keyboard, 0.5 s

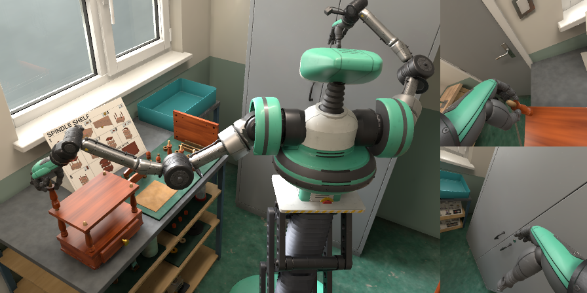R 510 541 1569, 0 100 0, -4 0 100, 96, tips 15 -12 123, 21 106 124, 4 106 125, -13 107 122, -28 104 102. L -511 798 906, -2 100 1, 100 2 -1, 17, tips 16 -34 122, 24 -67 125, 4 -64 123, -10 -40 66, -21 -39 60. Base. Camera 1112, 2 57 82, 100 -3 0

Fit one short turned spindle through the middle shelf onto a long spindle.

L> f11 x15
